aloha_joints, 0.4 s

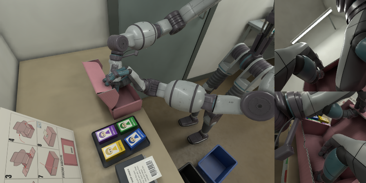R joints 53 14 -38 66 57 -65 -40, 794 -10 824, 0 0 -100, 46 89 1, 56, tips 21 20 154, 30 96 154, 5 96 154. L joints 48 21 -63 73 -91 -71 120, 848 95 997, 98 21 -4, -4 0 -100, 0, tips 22 -52 152, 30 -70 154, 6 -70 154. Torso joints 551. Base. Camera 892 565 1474, -24 -62 -75, -96 28 7
[0.831, 0.370, -1.100, 1.277, -1.591, -1.236, 2.088, 0.00, 0.022, -0.052, 0.152, 0.030, -0.070, 0.154, 0.006, -0.070, 0.154, 0.933, 0.242, -0.668, 1.143, 0.996, -1.136, -0.700, 0.47, 0.021, 0.020, 0.154, 0.030, 0.096, 0.154, 0.005, 0.096, 0.154, 0.551, 0.000, 0.000, 0.000]

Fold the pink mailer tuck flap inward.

[0.839, 0.353, -1.106, 1.230, -1.617, -1.250, 2.127, 0.00, 0.023, -0.055, 0.150, 0.030, -0.068, 0.153, 0.006, -0.070, 0.153, 0.924, 0.243, -0.660, 1.138, 1.007, -1.118, -0.717, 0.48, 0.023, 0.019, 0.154, 0.030, 0.096, 0.154, 0.005, 0.096, 0.154, 0.550, 0.000, 0.000, 0.000]
